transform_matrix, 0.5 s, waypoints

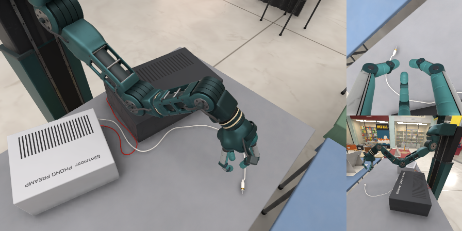R 715 -31 982, 27 -8 -96, -95 -21 -25, 25, tips 0 -21 152, 18 10 153, -18 10 153. Base. Camera 685 -386 1563, -28 55 -79, 85 52 6
matrix: 0.178 -0.946 0.269 0.715 -0.975 -0.206 -0.078 -0.031 0.130 -0.249 -0.960 0.982; gripper: 0.025; thumb: 0.000 -0.021 0.152; index: 0.018 0.010 0.153; middle: -0.018 0.010 0.153
base: 0.000 0.000 0.000

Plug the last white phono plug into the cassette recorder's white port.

matrix: 0.178 -0.946 0.271 0.714 -0.975 -0.206 -0.079 -0.030 0.130 -0.251 -0.959 0.983; gripper: 0.024
base: 0.067 0.001 0.017
